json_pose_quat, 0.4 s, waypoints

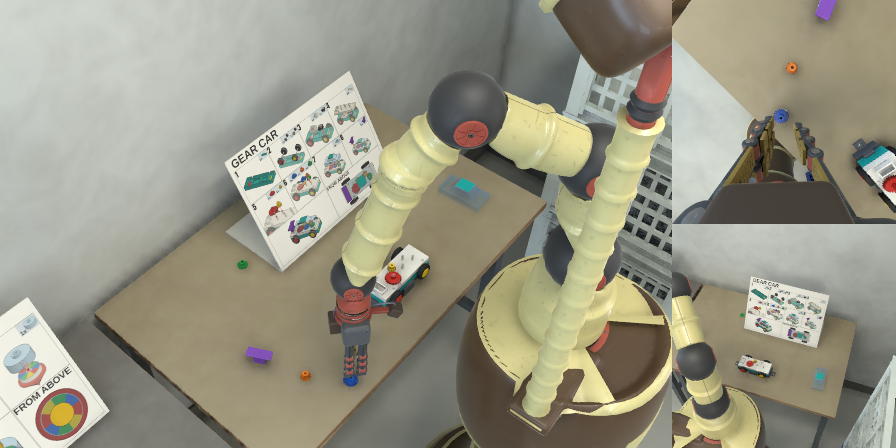R 331 253 72, 0 0 -100, 76 -65 0, 32. Base. Camera -192 903 1446, 43 -50 -75, -76 -64 -1
{"arm": {"position": [0.331, 0.253, 0.072], "rotation": [0.001, 0.909, 0.416, -0.002], "gripper": 0.032}, "base": [0.000, 0.000, 0.000]}

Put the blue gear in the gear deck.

{"arm": {"position": [0.333, 0.261, 0.038]}}
